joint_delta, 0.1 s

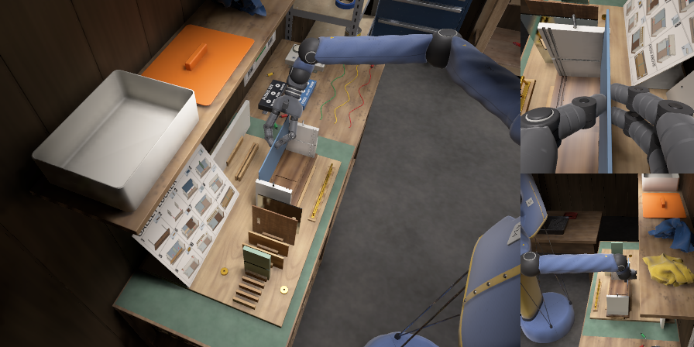R joints 76 54 -83 76 -64 34 114, 863 -339 233, 2 71 -70, 100 2 5, 0, tips 0 -10 176, 15 10 178, -15 10 177. Torso joints 902. Base. Camera 467 570 1332, 28 -54 -79, -90 -44 -1

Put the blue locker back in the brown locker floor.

R496500500499503499498500t500524487i500480490m500480490 B500500500
